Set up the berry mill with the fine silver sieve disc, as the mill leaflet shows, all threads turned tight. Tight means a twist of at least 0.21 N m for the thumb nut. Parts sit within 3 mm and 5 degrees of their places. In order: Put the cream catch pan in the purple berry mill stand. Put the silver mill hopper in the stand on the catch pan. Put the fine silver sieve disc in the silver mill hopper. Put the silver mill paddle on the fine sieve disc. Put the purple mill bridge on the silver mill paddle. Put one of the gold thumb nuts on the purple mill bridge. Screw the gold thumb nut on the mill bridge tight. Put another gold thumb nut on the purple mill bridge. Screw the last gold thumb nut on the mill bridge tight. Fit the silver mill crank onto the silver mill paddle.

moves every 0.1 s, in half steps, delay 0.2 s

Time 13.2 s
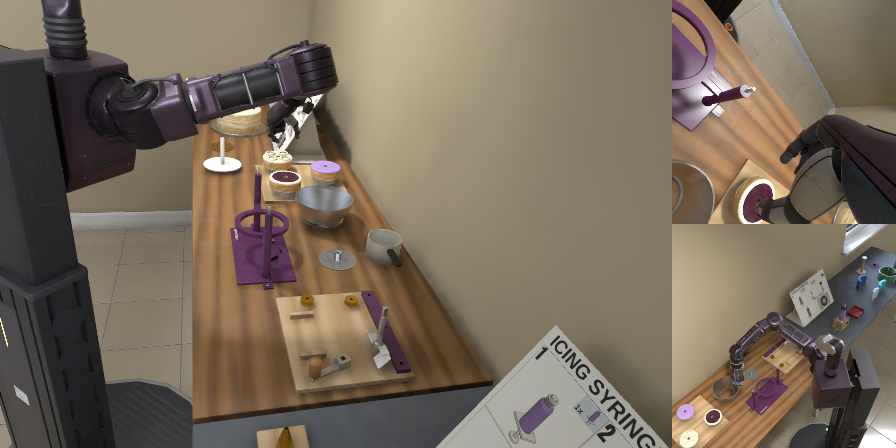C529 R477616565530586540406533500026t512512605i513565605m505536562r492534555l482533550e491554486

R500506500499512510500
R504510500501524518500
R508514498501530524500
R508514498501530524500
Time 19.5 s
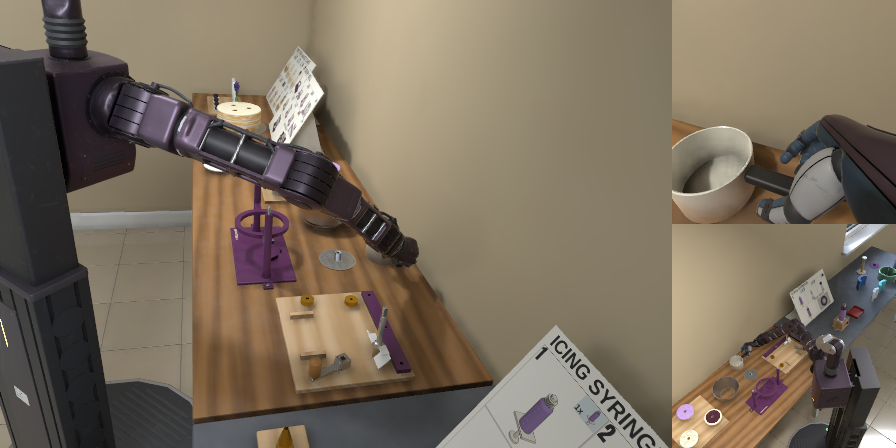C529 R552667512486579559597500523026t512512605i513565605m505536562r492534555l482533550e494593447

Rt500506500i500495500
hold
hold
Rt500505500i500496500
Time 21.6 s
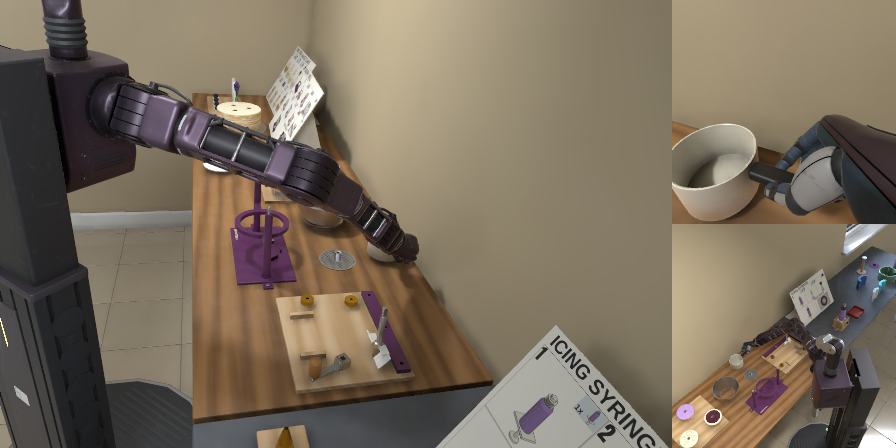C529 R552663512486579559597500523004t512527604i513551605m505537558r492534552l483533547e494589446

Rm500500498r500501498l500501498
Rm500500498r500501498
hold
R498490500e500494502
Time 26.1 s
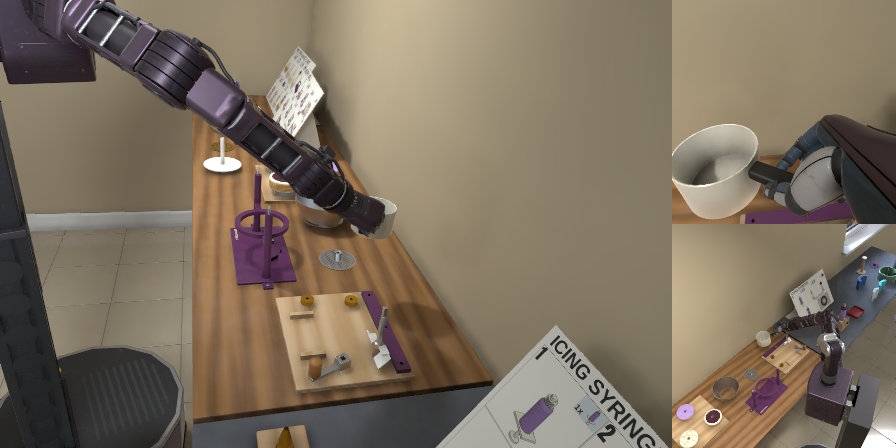C529 R523621463515579559597500475004t513527604i513551605m505538553r492536548l482535543e441547430

B512555418
B512556416
B512556416
B512555416
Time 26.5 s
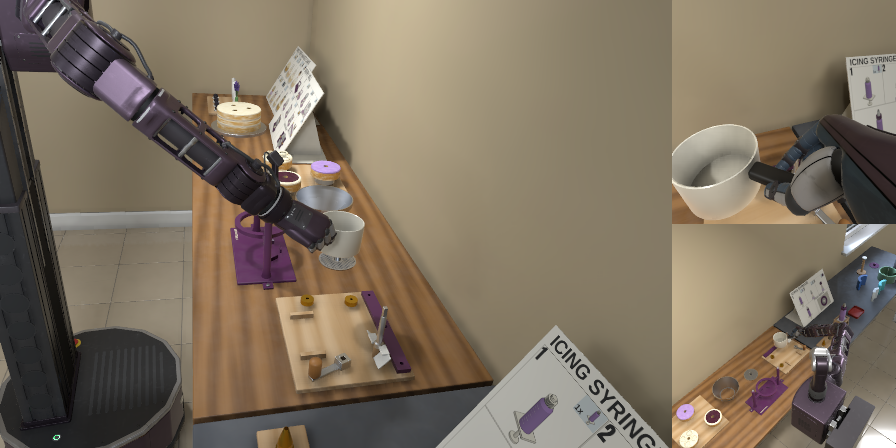C529 R503621446528579555589500455004t513527604i513551605m505538553r492536548l482535543e413547433

B512555417
B511554419
B511553421
B510550424
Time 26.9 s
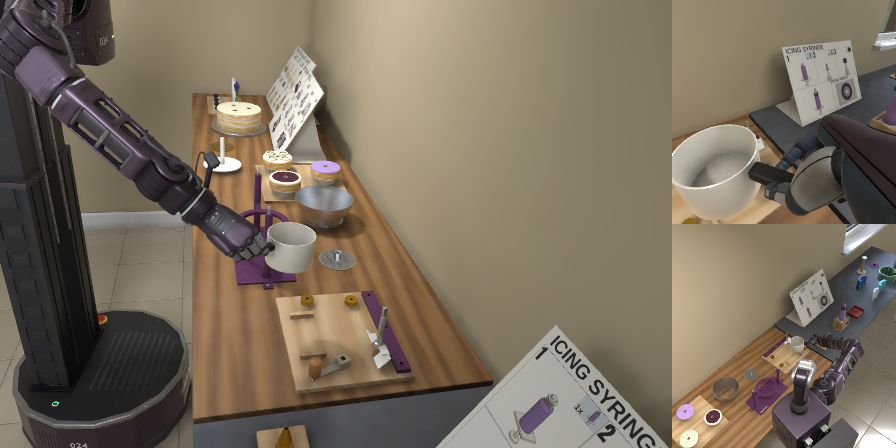C529 R476621433541579546575500434004t513527604i513551605m505538553r492536548l482535543e385547443

B510548427
B509546430
B509544434
B508540440
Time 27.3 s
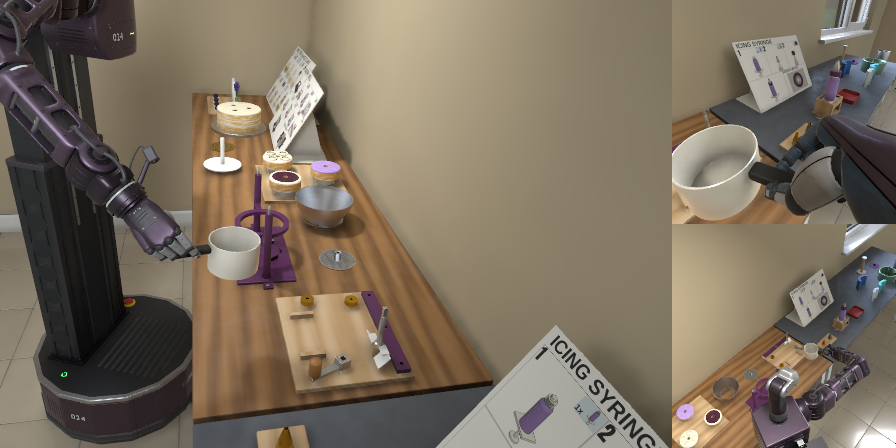C529 R448621428550579535557500418004t513527604i513551605m505538553r492536548l482535543e363547458

B507537445
B506533450
B505529456
B504526461
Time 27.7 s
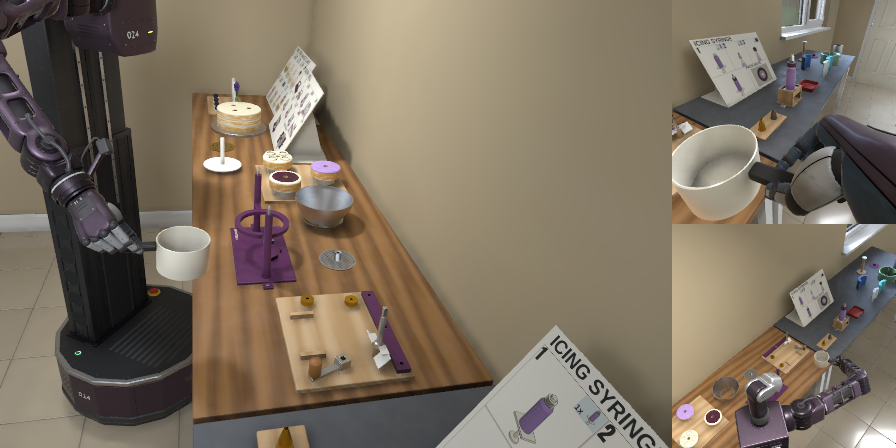C529 R423621428556579524538500408004t512527604i513551605m505538553r492536548l482535543e348547474

B503521468
B503517475
B502513481
B501509487
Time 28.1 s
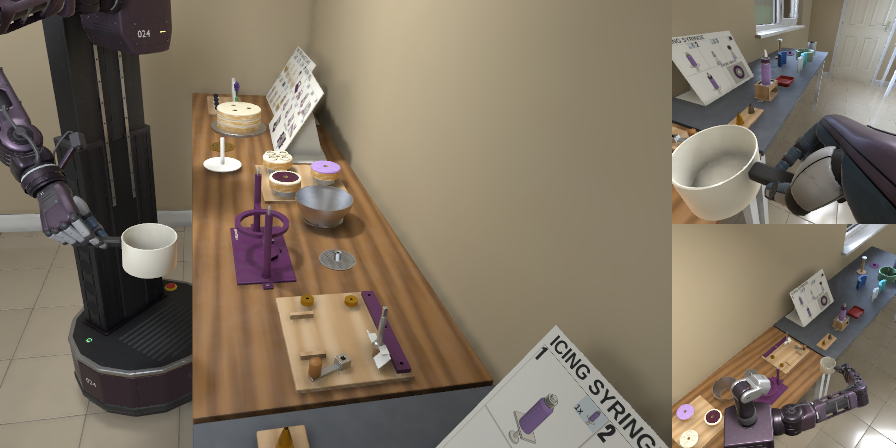C529 R410621430559579517528500404004t512527604i513551605m505538553r492536548l482535543e340547485

hold
hold
hold
hold
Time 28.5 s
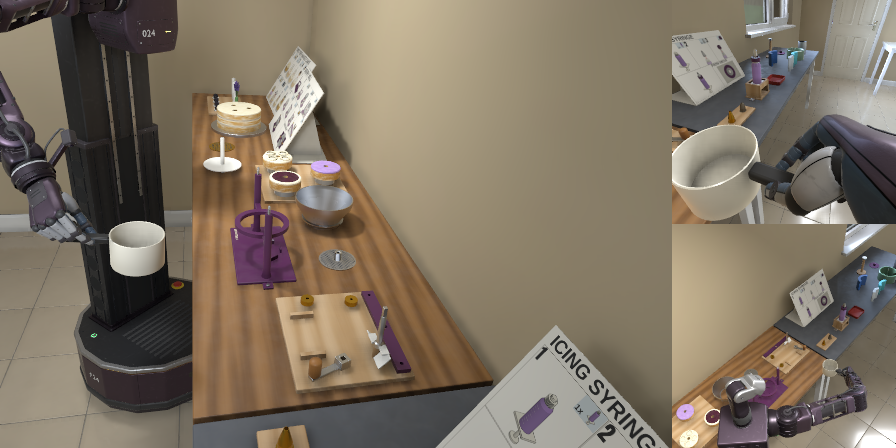C529 R404621432559579514523500403004t512527604i513551605m505538553r492536548l482535543e338547490

hold
hold
E512503
E537510
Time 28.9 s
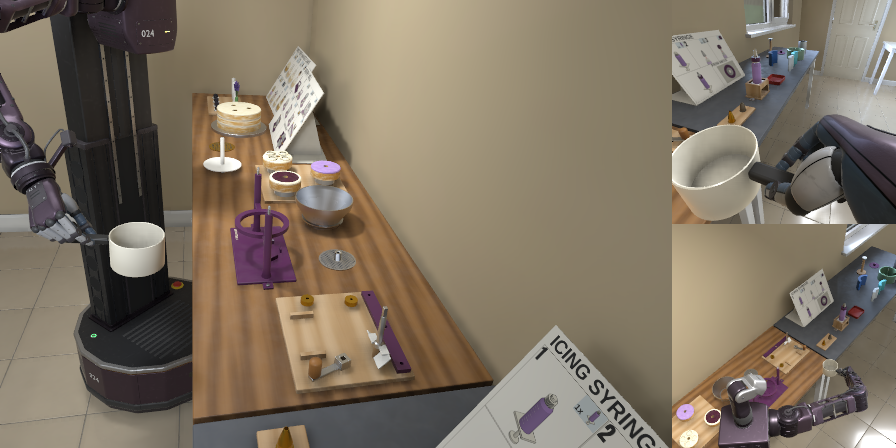C529 R404621432559579514523500403004t512527604i513551605m505538553r492536548l482535543e338547489

E570519
E602529
E626536
E639539
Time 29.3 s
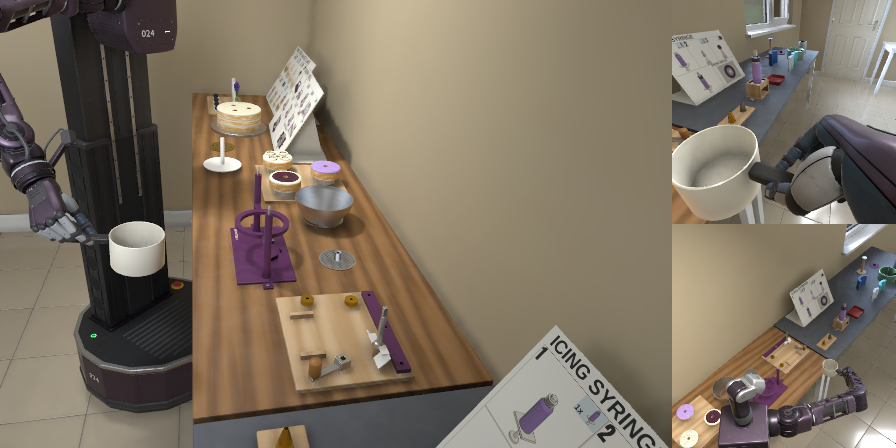C529 R404621432559579514523500403004t512527604i513551605m505538553r492536548l482535543e338547489

E639539
E625535
E599528
E565518
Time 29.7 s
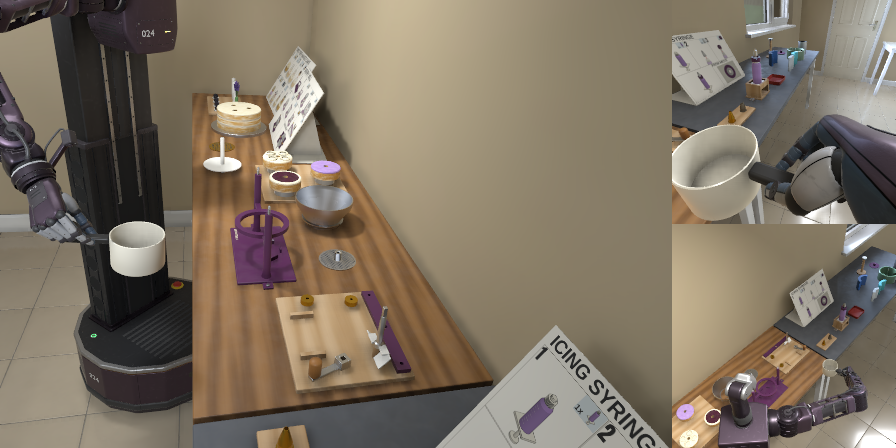C529 R404621432559579514523500403004t512527604i513551605m505538553r492536548l482535543e338547489

hold
hold
hold
hold
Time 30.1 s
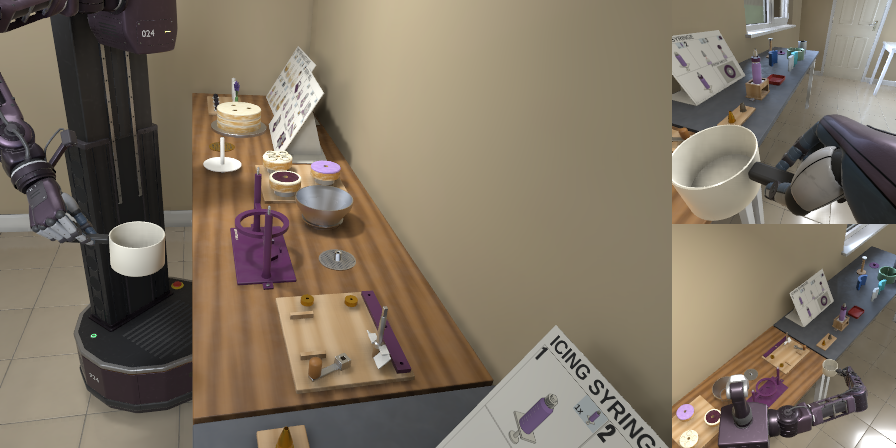C529 R404621432559579514523500403004t512527604i513551605m505538553r492536548l482535543e338547489

hold
hold
R507498537
R510500571499498498500
R513506590
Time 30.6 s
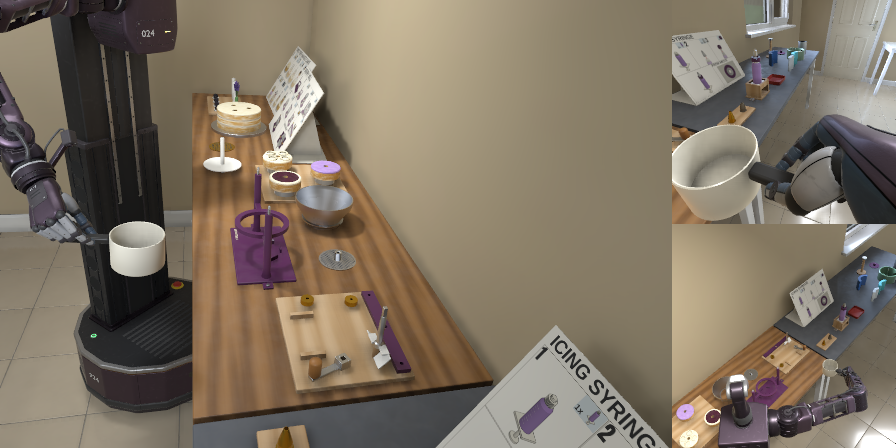C529 R404621432559579514523500403004t512527604i513551605m505538553r492536548l482535543e338547489

R514514596499498498500
R516520597501498497500e480512510
R520528599500496496500e494514505
R520534599e504522503
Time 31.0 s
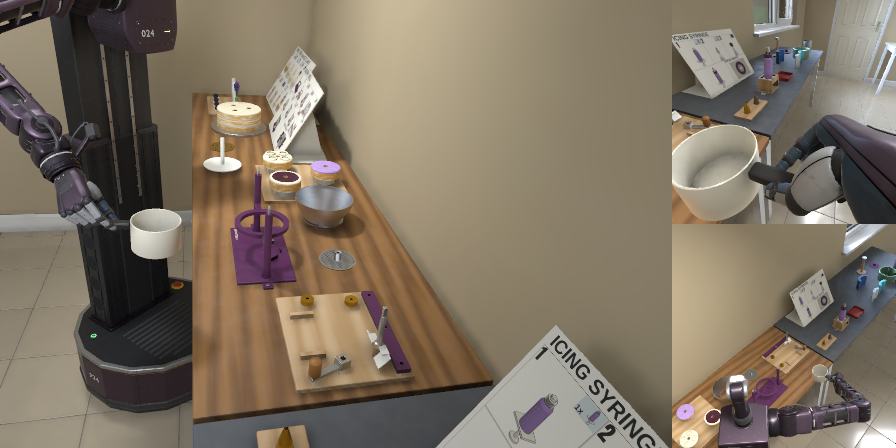C529 R407623449559579514524500403004t512527604i513551605m505538553r492536548l482535543e329550493

R518538600501498497500
R518540600501496497500
R519542598
R517548599501498497500
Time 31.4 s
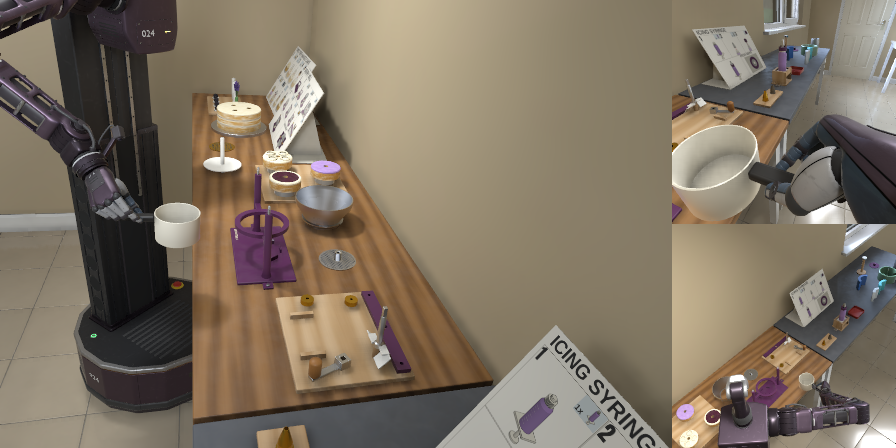C529 R411632473561578515526499403004t512527604i513551605m505538553r492536548l482535543e328554494

R517552594501496497500
R517556594
R515558590499498498500
R516564579499498498500e514578538
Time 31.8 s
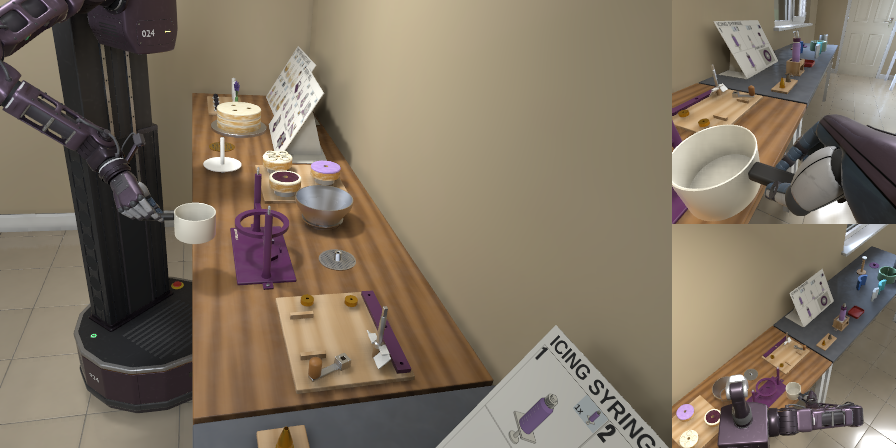C529 R415643494561577517528499404004t512527604i513551605m505538553r492536548l482535543e332565496

R516568559499498498500e505582551
R516568537e501574553
R517558516e505558547
R512536505e503534530
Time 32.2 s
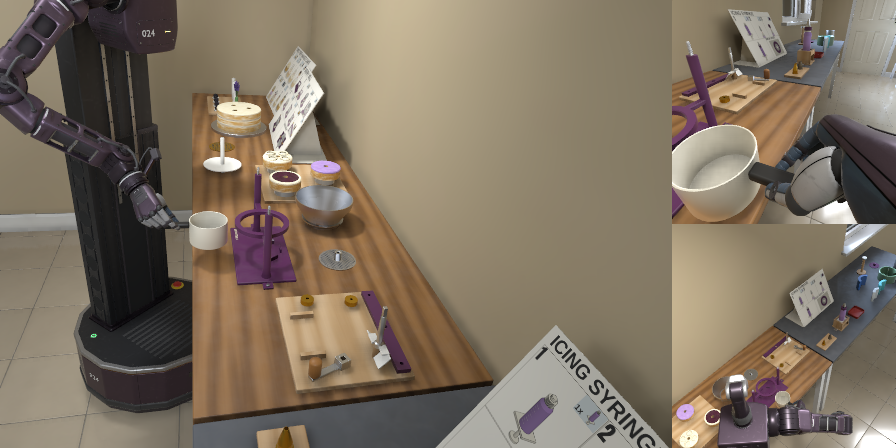C529 R419657509562577517529498404004t512527604i513551605m505538553r492536548l482535543e336582504

hold
R501500502
hold
R502498504
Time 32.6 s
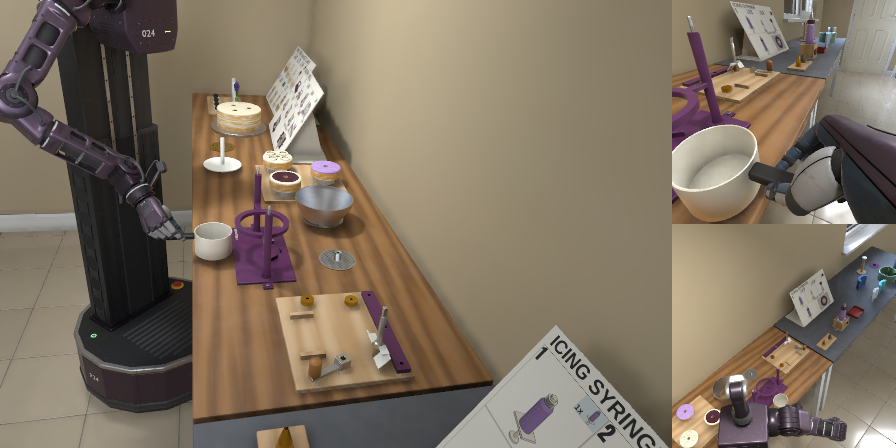C529 R421664510562577517529498404004t512527604i513551605m505538553r492536548l482535543e336590510

R522500505502502499500e507514510
R547502510504502498500e523526520
R563502516504502498500
R571500517
R571498518
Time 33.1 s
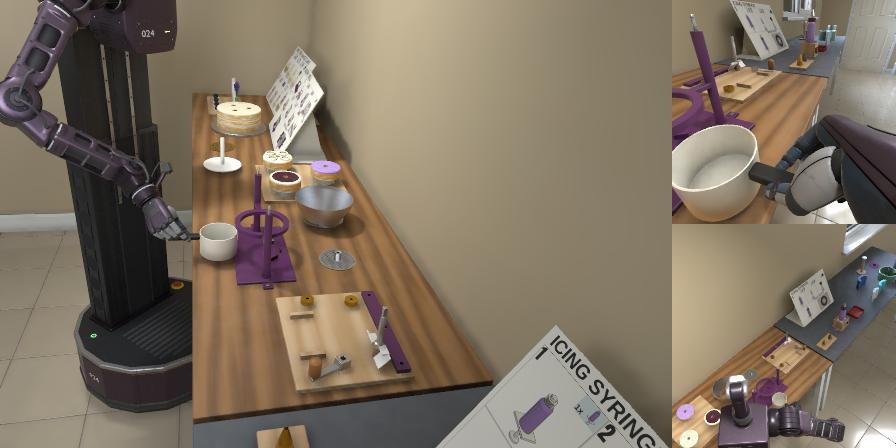C529 R424664510562577517528499404004t512527604i513551605m505538553r492536548l482535543e339593513

R570498519
R560500517
R549500514
R536500509
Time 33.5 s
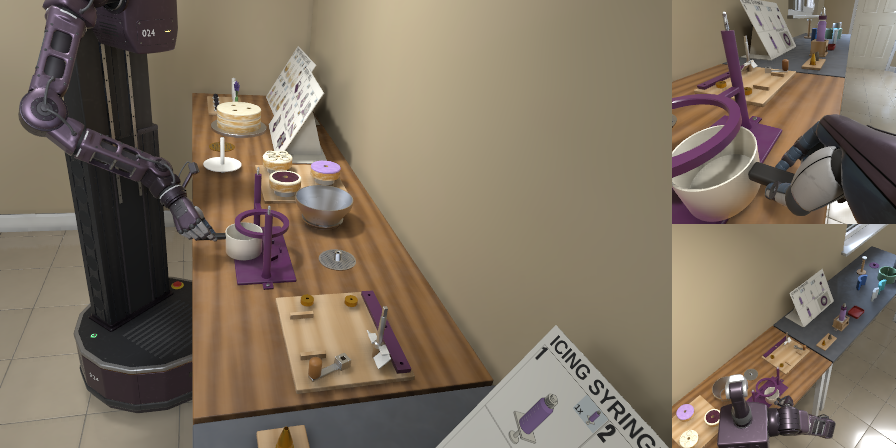C529 R441665514562576518528500404004t512527604i513551605m505538553r492536548l482535543e350598516

R524504508
R512504505
hold
R501498502
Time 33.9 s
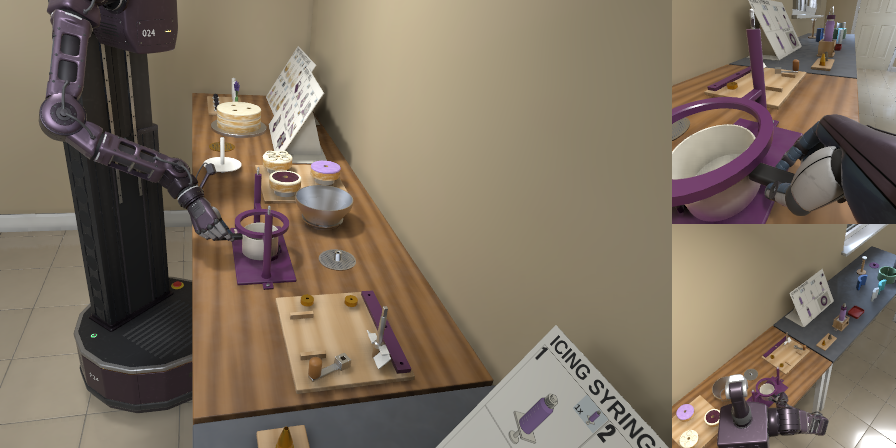C529 R449665516562576518528500404004t512527604i513551605m505538553r492536548l482535543e357601519

hold
hold
R498498501
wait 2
R498500501500500500500t504530486i506472485
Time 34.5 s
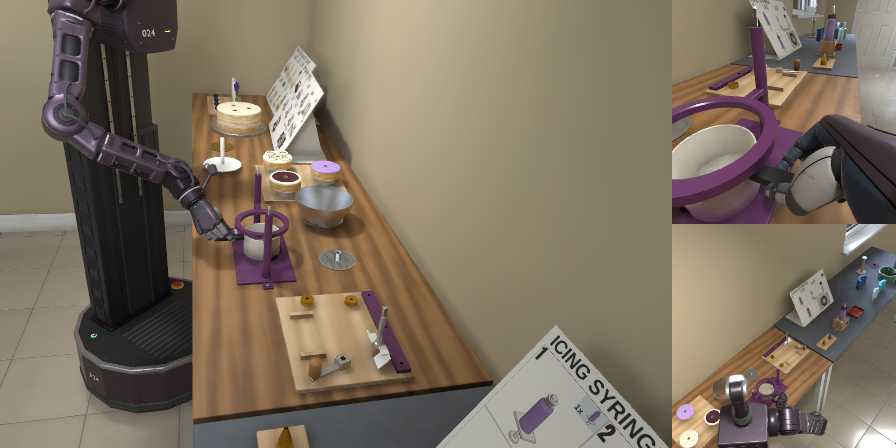C529 R450666516562576518528500404004t512527604i513551605m505538553r492536548l482535543e358601519

Rt501513496i502487496
Rt500499500i500501500
Rt500497500i500503500
R501500502t500496500i500504500
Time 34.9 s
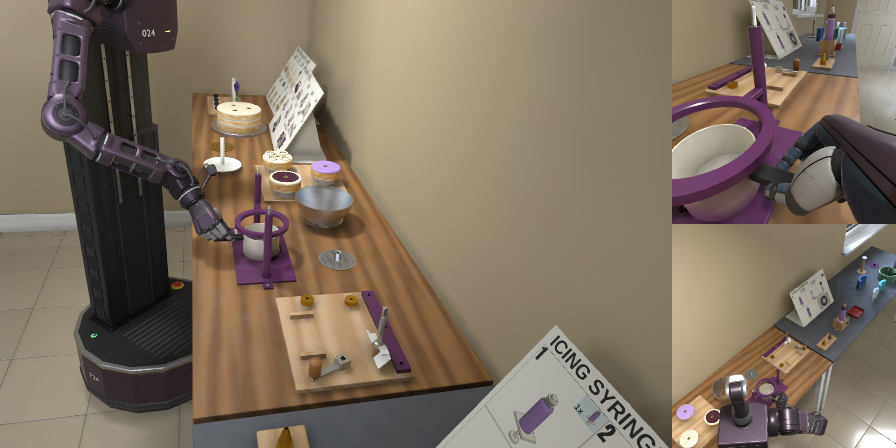C529 R449666516562576518528500404005t512527604i513551605m505538553r492536548l482535543e358601519

Rt500490500i500510500m500499503r500499502l500500502
Ri500508500m500498504r500498506l500499502
Rt500495500i500505500m500500505r500498507l500498505
Rm500500505l500499503
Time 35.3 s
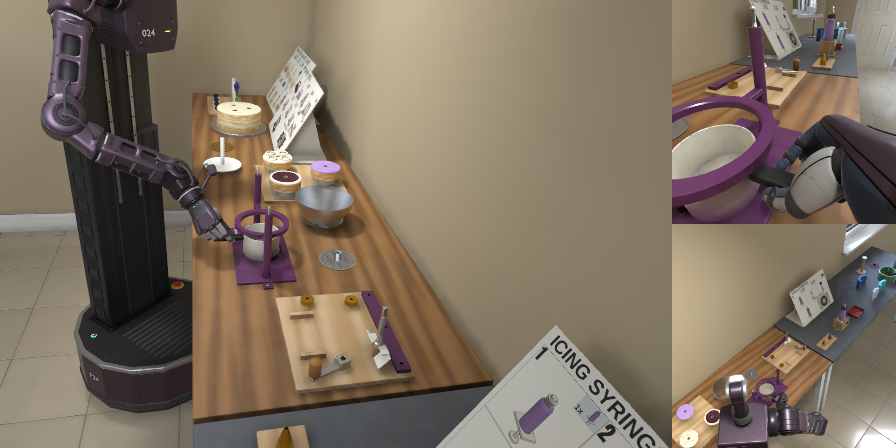C529 R449666516562576518528500404013t512522605i513557605m505538553r492535548l482535543e358601519

Rm500500505r500500505
R499498503r500500505l501500501
R488486499m500500502l501500501e489490483
R477468494r500501503l500500501
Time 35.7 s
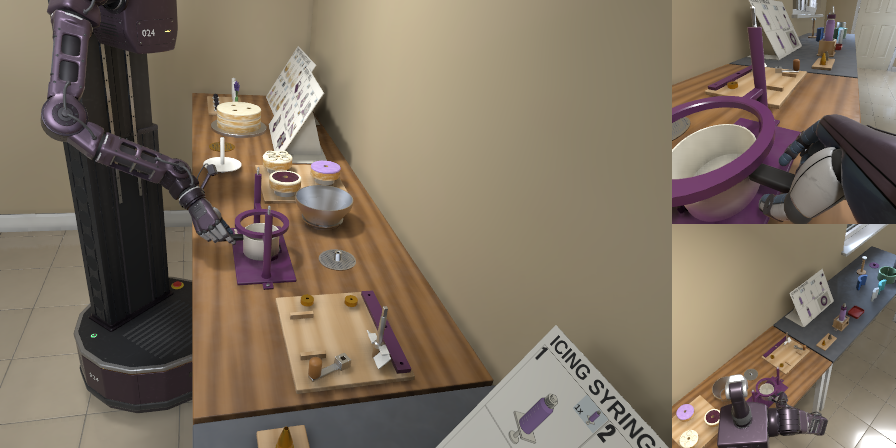C529 R449666516562576518528500404020t512517605i513562605m505537560r492533555l482533547e358601519

R471452492r500500501l500500501
R474440493r500500499l500500501
R480440496r500500496l500500502
R486448498
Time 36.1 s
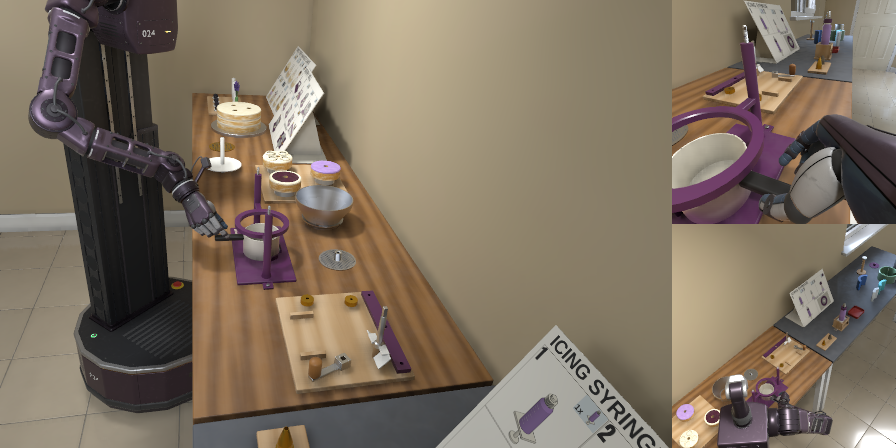C529 R445660515562576518527500404020t512517605i513562605m505536562r492534559l482533548e353598515

R493468499
R498488501
hold
hold
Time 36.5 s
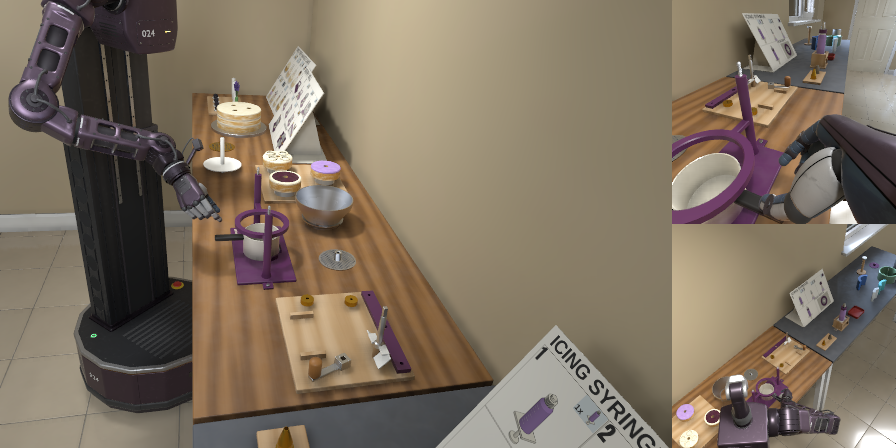C529 R441649514562576518528500404020t512517605i513562605m505536562r492534555l482533550e348593510

hold
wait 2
R501502502e504494494
Re504494494
hold
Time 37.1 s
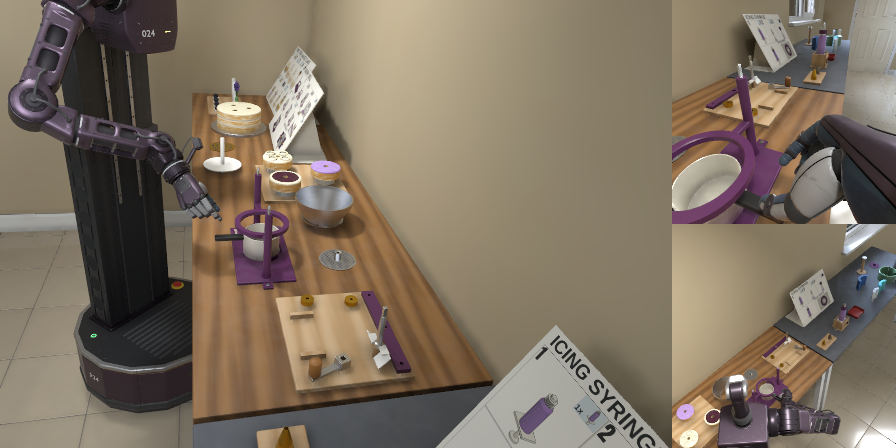C529 R441649514562576518528500404020t512517605i513562605m505536562r492534555l482533550e348593510

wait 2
Rt500498500i500502500m500500502
Rt500491501i501511502m499501515r500499508l501499502
Rt500481501i503517501m498517534r499506530l501499518
Rt501477499i504522499m498538539r498528544l498516537
Rt501482497i504517497m499546527r498550537l494545536
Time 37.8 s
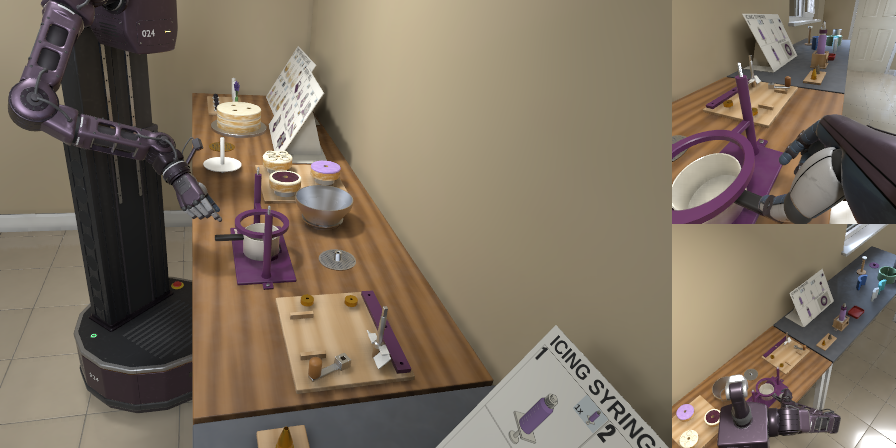C529 R441649514562576518528500404024t512514605i513566606m505536566r492533557l482533551e348592509

Rm500537510r499546517l493554516
Ri501503499m500521501r500527503
Rm500509499r500514498l500514495
Rl501504498
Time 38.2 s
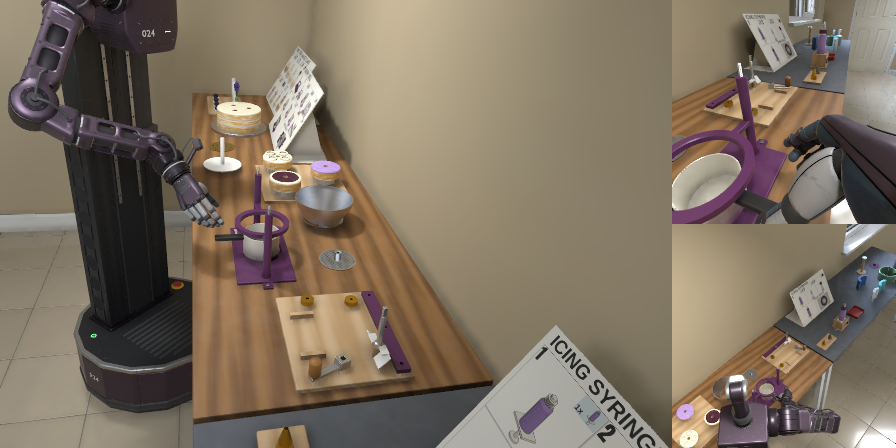C529 R441649514562576518528500404076t513492604i517587605m503576606r490568603l478560592e348592509

hold
hold
hold
R507470510491492500500t500509502i500495501m500494500r500493500l500488505
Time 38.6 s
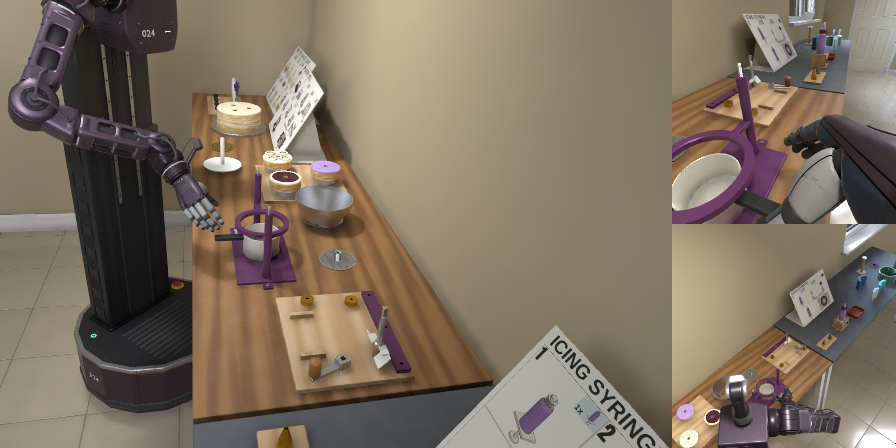C529 R441649514562576518528500404080t513490603i518588605m503589605r490589602l477585587e348592509

R515438522482482500500t500518502i500488501m500488500r500487500l500477505
R522422536478476500500i500489500m500488500r500487500
R529420546475474499500t500512500i500493499m500488500r500487500l500493501
R536424556474474497500t500510499i500492499m500488500r500487500l500497500e532492489
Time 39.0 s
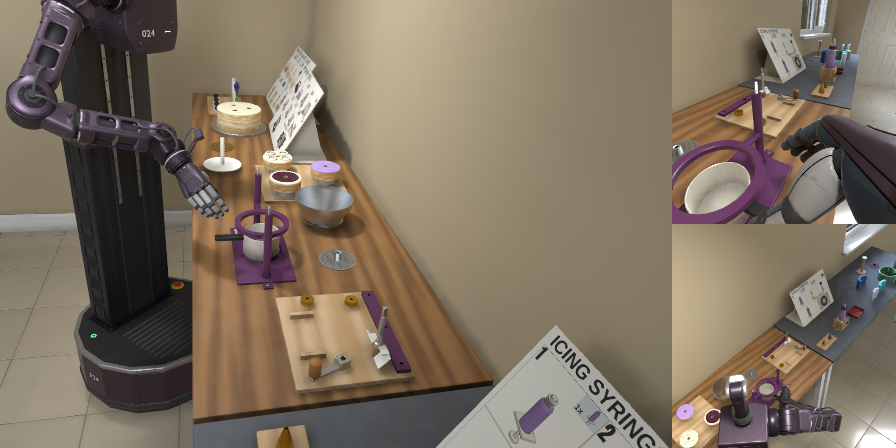C529 R443641517561578517536492407066t513501605i517579607m503581605r490580602l477569592e348590507

R542434564474472497500t500511500i500489500m500488500r500488500
R549446572475472499500t500505500i500488500m500488500r500495500
R552460579475472499500t500503500i500495500m500495500r500495500
R555476584472472498500t500503500i500495500m500496500e570516524
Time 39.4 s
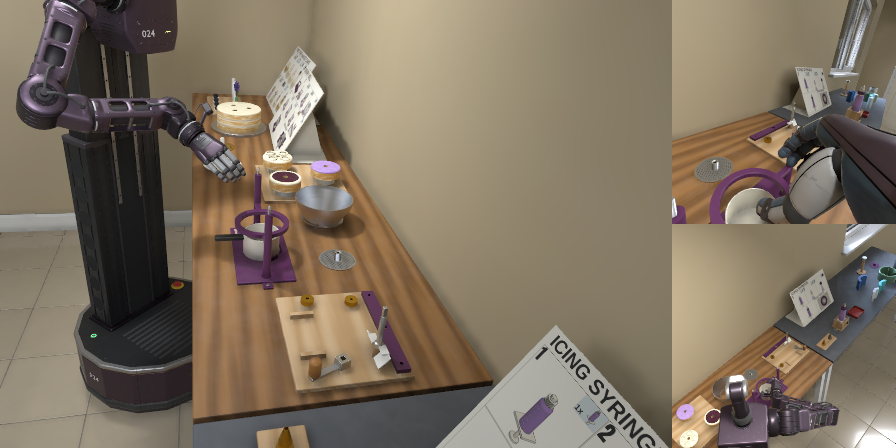C529 R451625529559580513553474419040t513515605i517567605m503567605r490565602l477563592e355589505

R555490584472472498500t500510498i500495499m500498499e570516528
R557506584475472499500t500502500i500497500m500498500e569518535
R554522583475474499500t500511498i500494499m500496499e562518541
R550540578474474497500t500497501i500501501m500500501e557518543
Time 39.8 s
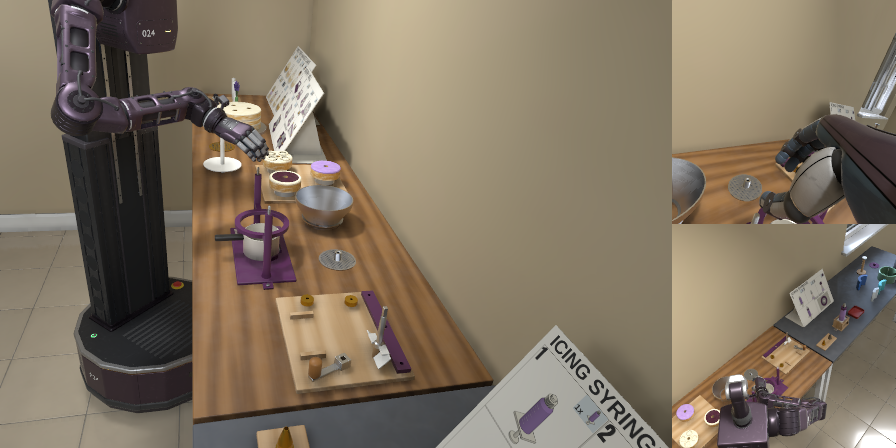C529 R463621546557582509568459439027t513521604i517560605m503561605r490562602l477563592e370593511

R544552572475472499500m500501500e548516543
R540566563475472499500i500503500e540516545
R535576554475472499500e535514545
R527586545475472499500e528514544
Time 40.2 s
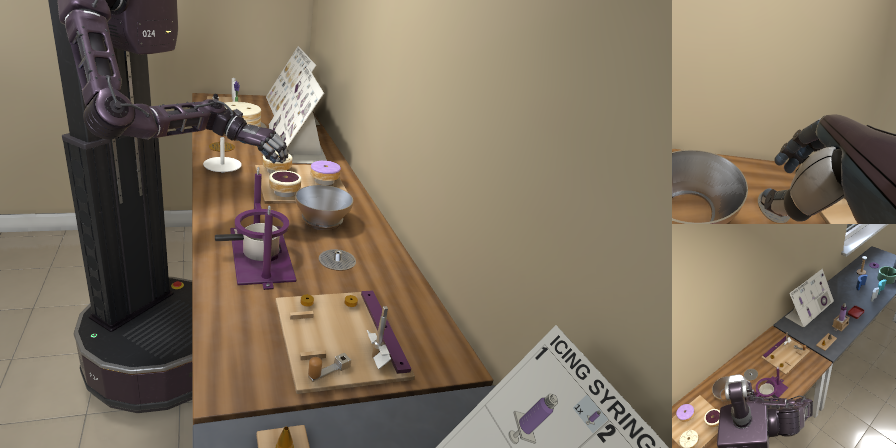C529 R474631562557582504577449463027t513520605i517560606m503560605r490561602l477563592e382597520

R519590535475474499500e524514544
R511580523479478499500e517512539
R507566514482482500500e511510532
R502538508489490501500e507506519
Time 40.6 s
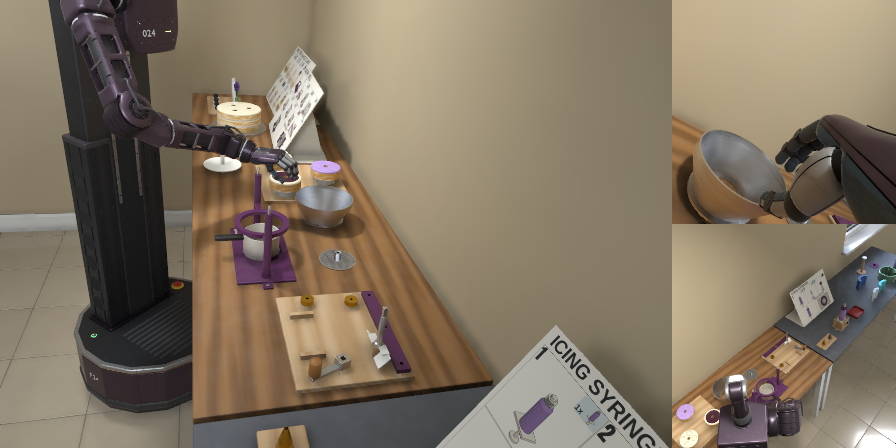C529 R480649571557582500582443489029t513519605i517561605m503561605r490561602l477563592e389600530

R499514503
hold
hold
R515518499502500499500
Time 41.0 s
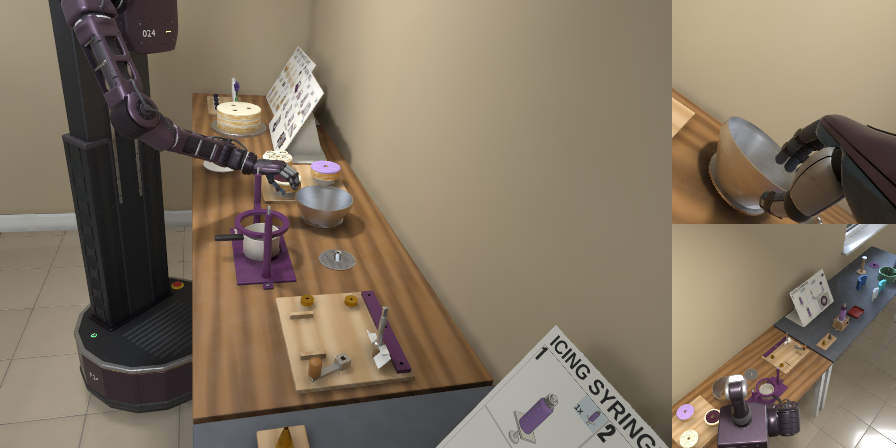C529 R480656572557582498582443498029t513519605i517561605m503561605r490561602l477563592e391601534

R529538499
R530542501
R525534501
R513520500
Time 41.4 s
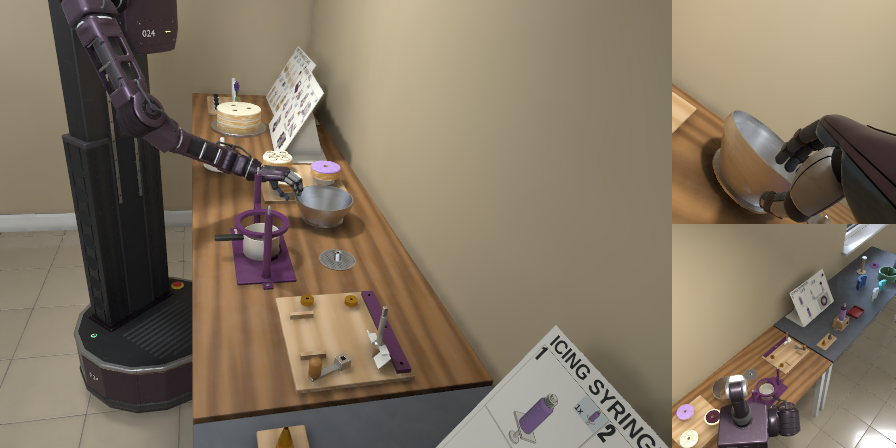C529 R484661572558582499582442498029t513519605i517561605m503561605r490561602l477563592e393602539

R503508501
hold
Rt500506499i500496500m500496500r500495500l500495500
Rt500506499
